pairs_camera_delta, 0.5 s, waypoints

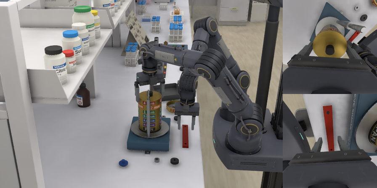R 210 155 1735, 1 90 43, -100 -4 9, 52. L 38 14 1664, 1 90 43, 93 -16 33, 106. Base. Camera 937, -1 -90 -43

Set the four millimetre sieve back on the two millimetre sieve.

R: position x=-1 y=+24 z=+9 | L: position x=+0 y=-1 z=+0 rotation rx=+0.1 ry=-0.4 rz=-0.3 grip=+4 | base forward=+0 left=+0 turn_left=+0.0
